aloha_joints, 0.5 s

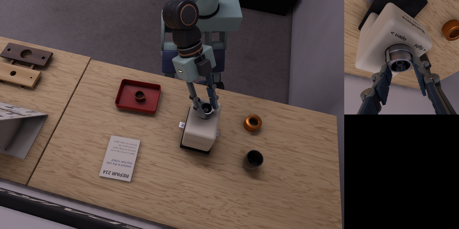R joints 15 12 -4 117 48 39 -90, 540 -42 190, 46 32 -83, -58 82 -1, 40. Torso joints 279. Base. Camera 854 -179 820, -42 4 -91, 4 100 3
[0.263, 0.214, -0.075, 2.046, 0.833, 0.678, -1.563, 0.29, 0.279, 0.000, 0.000, 0.000]

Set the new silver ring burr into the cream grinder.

[0.261, 0.214, -0.076, 2.044, 0.828, 0.679, -1.558, 0.58, 0.279, 0.000, 0.000, 0.000]
